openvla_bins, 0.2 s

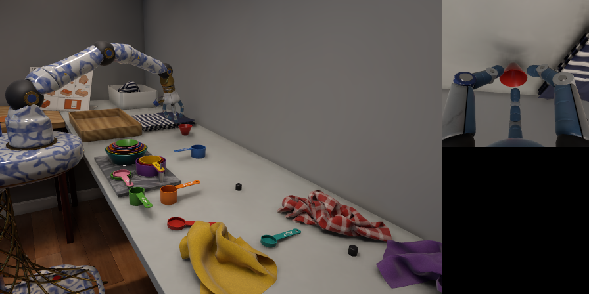R -237 -153 1642, 13 85 51, -24 -47 85, 45, tips 0 -30 147, 26 15 147, -27 15 146. Base. Camera 503, 4 -94 -33

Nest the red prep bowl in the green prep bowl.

135 136 132 127 112 117 64 128 131 128 125 126 128 130 127 128 128 128 128
